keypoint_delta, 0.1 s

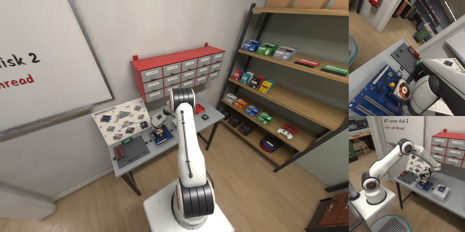R -143 815 664, -13 98 17, -84 -2 -54, 36, tips 20 28 176, 20 105 178, 9 64 89, -14 61 80, -32 60 72. Base. Camera 880, 0 70 72, 100 0 0

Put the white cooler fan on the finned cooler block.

R500498500503499502495499497t500496500i500504500m500500503r500499502l501499502 B500500500
